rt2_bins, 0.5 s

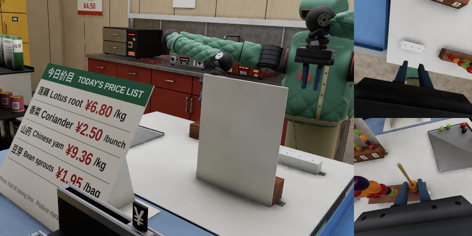R 673 -346 161, 70 -5 -71, -7 -100 0, 25. L 745 58 289, 0 0 -100, -16 -99 0, 28. Base. Camera 1923 207 476, -84 -46 -28, -49 87 5

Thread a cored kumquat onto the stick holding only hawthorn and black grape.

0 128 128 109 128 128 128 161 128 128 128 128 128 128 191 128 128 128
